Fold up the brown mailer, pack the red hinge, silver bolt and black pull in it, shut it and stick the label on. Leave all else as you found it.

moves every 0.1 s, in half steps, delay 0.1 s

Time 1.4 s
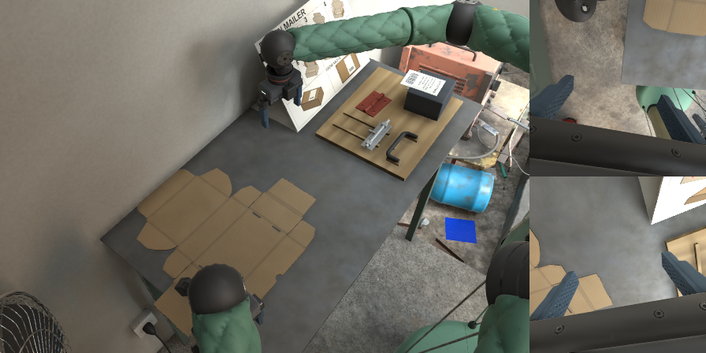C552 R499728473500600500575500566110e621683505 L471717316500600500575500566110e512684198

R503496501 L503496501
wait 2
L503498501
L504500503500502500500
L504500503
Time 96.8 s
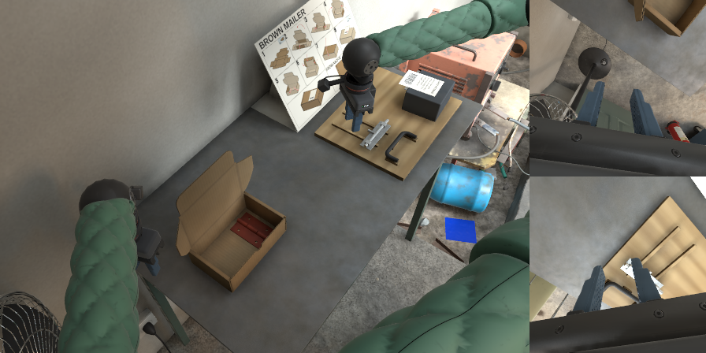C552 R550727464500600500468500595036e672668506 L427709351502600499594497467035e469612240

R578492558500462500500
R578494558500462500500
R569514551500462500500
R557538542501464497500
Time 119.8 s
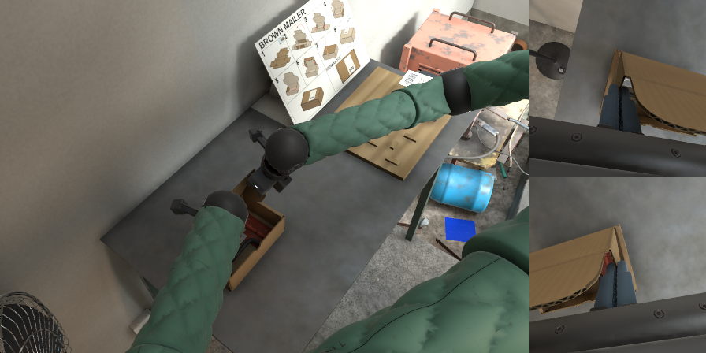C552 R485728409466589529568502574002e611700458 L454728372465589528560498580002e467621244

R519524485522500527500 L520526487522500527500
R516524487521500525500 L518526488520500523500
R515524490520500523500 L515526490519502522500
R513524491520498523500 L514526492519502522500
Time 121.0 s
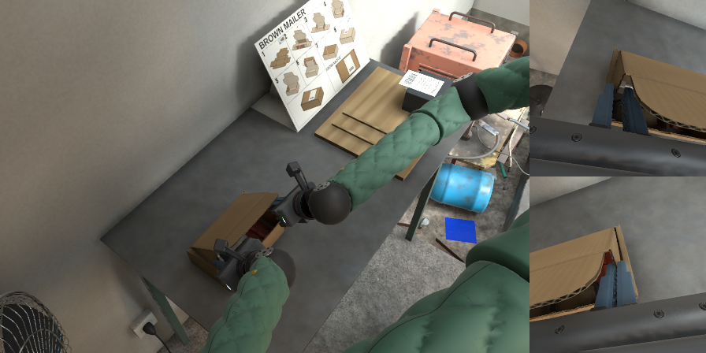C552 R489736405442566548566504575002e620705458 L459736369443567548561496579013e470628241

L504494498
L517482489
L523470476
L504466461496506497500
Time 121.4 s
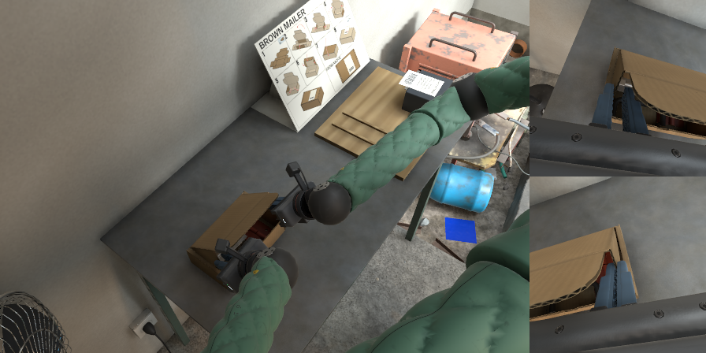C552 R489736405443566548566504575002e619705458 L461734366443567548561496579013e471626238

L478468455492514493500
L467476470489522488500
R502498499 L469482490486530487500
L475488512485532485500
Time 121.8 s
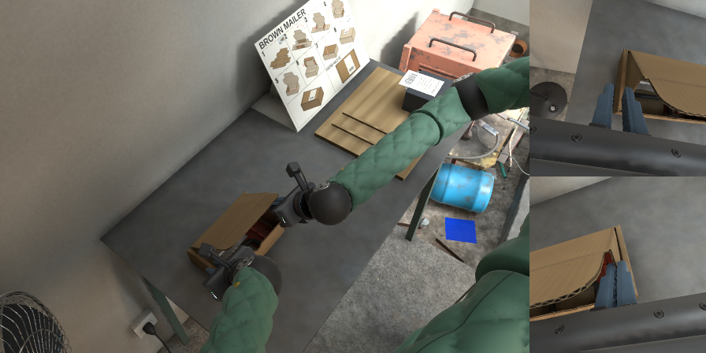C552 R489736405443567548566504575002e619705458 L456729360453573549570497571013e475618230

L480488525485532485500
L483490532485532485500
L484492534484532484500
L487492535484532484500
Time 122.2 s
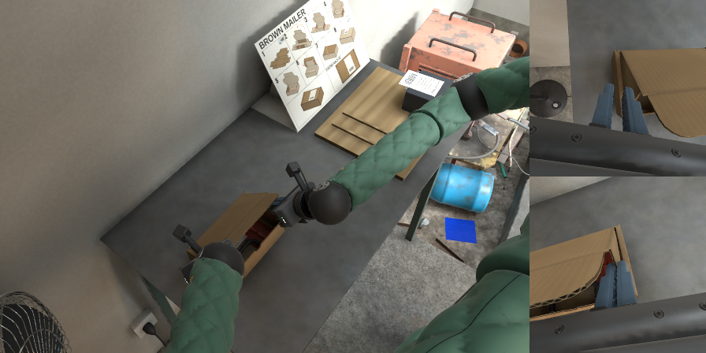C552 R489736405443567548566504575002e619705458 L451728365474583549585495553013e475616230

L489492534485534485505
L491492533485534485500e468504554
L491494533485532485516
L491492533485532485500
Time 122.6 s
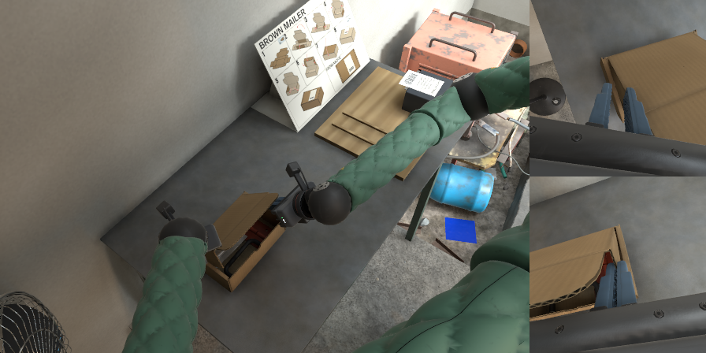C552 R489736405443567548567504575002e619705458 L447726373497591542595489529029e469617240

L492494532484532484510
L493492533485532485500
L497492536485532485511
L503496535485532485500
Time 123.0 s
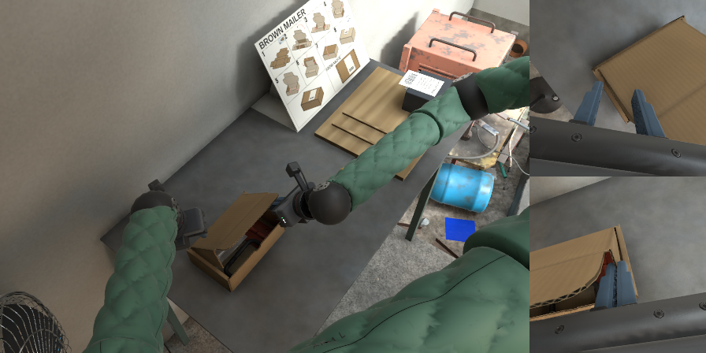C552 R489736405443567548567504575002e619705458 L445726380515594532598481510049e464618249

L509500534485532485510
L517502534483532486500e470512590
L523504533483532486511
L527506528485532485500
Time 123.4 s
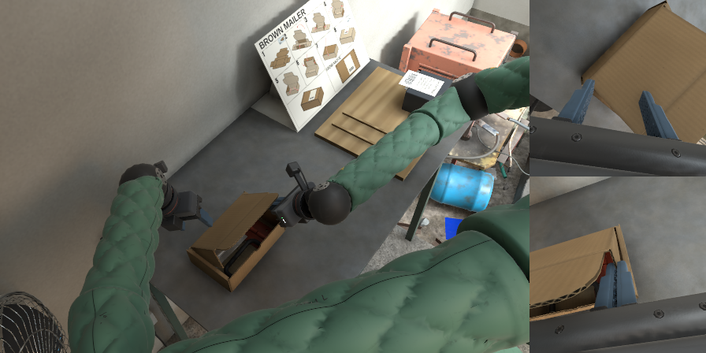C552 R489736405443567548566504575002e619705458 L448727388532594513594469487071e457621269

L532508526485532485509
L533506523485532485500
L531506524483532486500
L530508525483530486500
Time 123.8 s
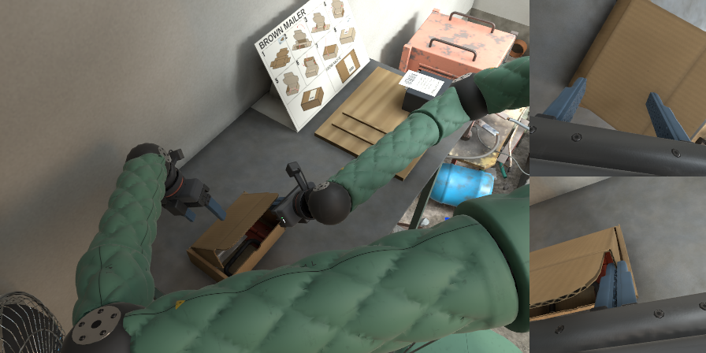C552 R489736405443567548566504575002e619705458 L454729394544590494585456470080e454625285

L531510524485532485500
L529514520485532485500e496522596
L526518518485532485500
L516526509485532485500
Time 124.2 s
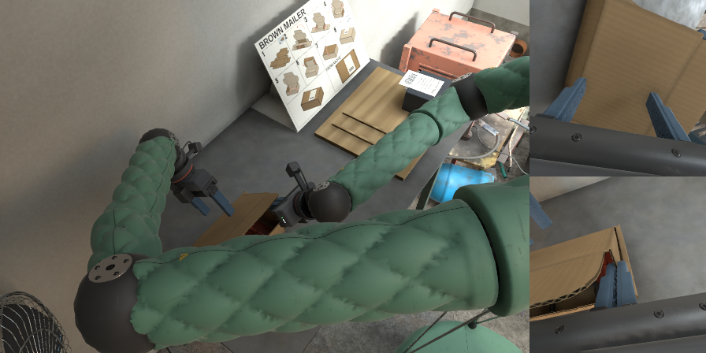C552 R489736405443567548566504575002e619705458 L459733398550582472570443457080e453629303

R502498499500500500511 L509532500486530487500
L504532495491520491500
L503528496
L503516496
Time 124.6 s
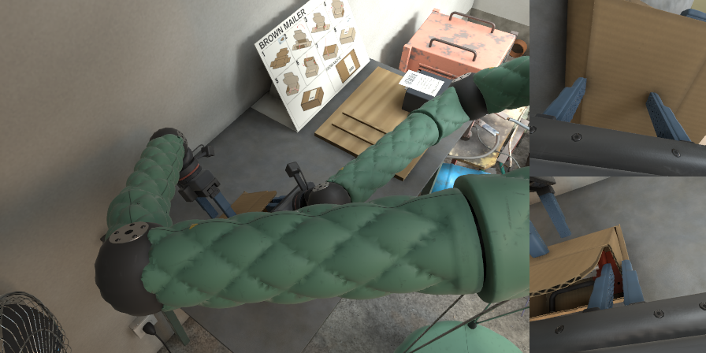C552 R489737405443567548566503575013e619705457 L460739398550576460559435452080e454633312

R505494497
R519480489e496496505
R537464484497500499500e500496509 L504500500
R564464504490500490500e525498525 L504508500
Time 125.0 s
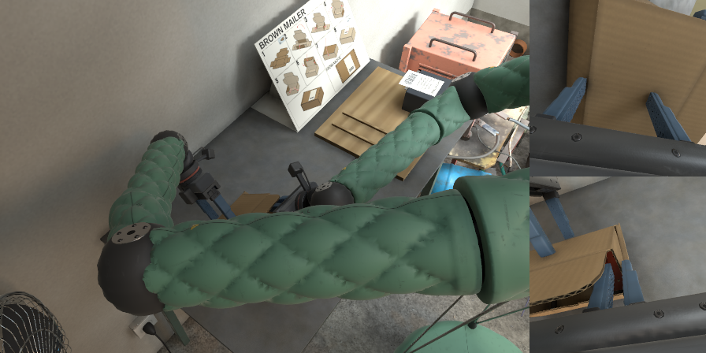C552 R493733403443567547566504575013e620705459 L460740398550576459559435452080e454635313

R589474524483498477500e548498537 L504514500
R599474509480498472500e546502529 L503510501
R590470473480498472494e523508505 L503506501
R542480436477498471500e477514467 L503512496
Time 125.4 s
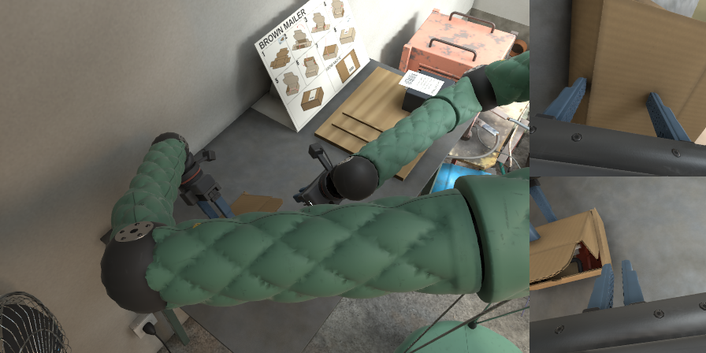C552 R511727403455582536566503575013e629705464 L460743399550576459559435452080e455636313

R491494414479498470487e437514436 L502522495502498504500
R452506408479498470500e414510419 L502524495510498515500
R433514416479498470500e410502415 L506518494519500526500e497488474
R428516423477498471500e413496413 L508512493524500530500e495482462
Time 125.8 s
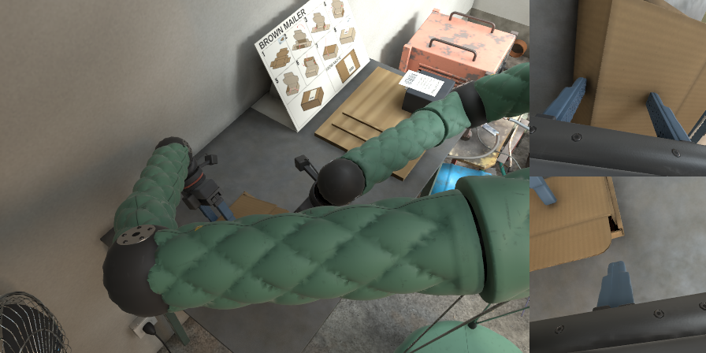C552 R505728387471593523565501576000e618708453 L460747398546581463563441449080e455636312

R433520428478498473500e420492414 L509508495526500531500e497484458
R452546446478496473500e444498428 L511506494526500531500
R472570470480498477500e470504446 L510504497523500529500
R487576489488498486500 L509502500515500519500
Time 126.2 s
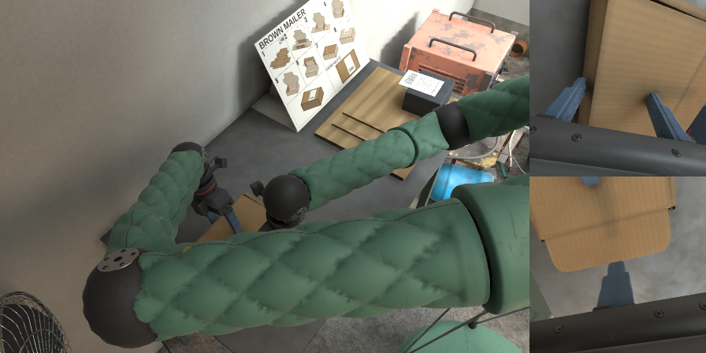C552 R492736374492599507563499577000e603707436 L461749397527594478573466440080e454631302

R494564501495500496500 L505498502
R498558505498500501500
R500558504
R500562504
